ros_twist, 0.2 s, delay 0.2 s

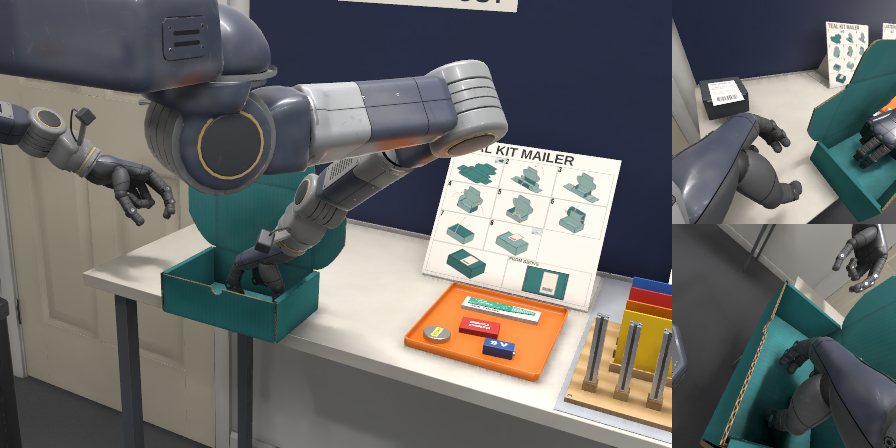R 426 -43 817, 4 0 -100, 11 99 0, 58, tips 15 13 124, 24 89 125, 6 83 125, -10 40 64, -21 39 58. L 468 207 920, -14 -67 -73, -98 22 -2, 47, tips 14 -16 124, 23 -78 125, 6 -78 125, -10 -40 66, -22 -39 59. Base. Camera -469 -616 1344, 85 41 -33, 45 -89 5

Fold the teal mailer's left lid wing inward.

right_twist: {linear: {x: 0.000, y: 0.000, z: 0.000}, angular: {x: 0.00, y: 0.00, z: 0.00}}
right_gripper: {position: 0.058}
right_thumb: {thumb_x: 0.000, thumb_y: 0.000, thumb_z: 0.000}
right_index: {index_x: 0.000, index_y: 0.000, index_z: 0.000}
right_middle: {middle_x: 0.000, middle_y: 0.000, middle_z: 0.000}
right_ring: {ring_x: 0.000, ring_y: 0.000, ring_z: 0.000}
right_little: {little_x: 0.000, little_y: 0.000, little_z: 0.000}
left_twist: {linear: {x: 0.169, y: -0.072, z: 0.012}, angular: {x: -0.21, y: 0.03, z: 0.42}}
left_gripper: {position: 0.047}
left_thumb: {thumb_x: 0.000, thumb_y: 0.000, thumb_z: 0.000}
left_index: {index_x: 0.000, index_y: 0.000, index_z: 0.000}
left_middle: {middle_x: 0.000, middle_y: 0.000, middle_z: 0.000}
left_ring: {ring_x: 0.000, ring_y: 0.000, ring_z: 0.000}
left_little: {little_x: 0.000, little_y: 0.000, little_z: 0.000}
cmd_vel: {linear: {x: 0.000, y: 0.000}, angular: {z: 0.00}}
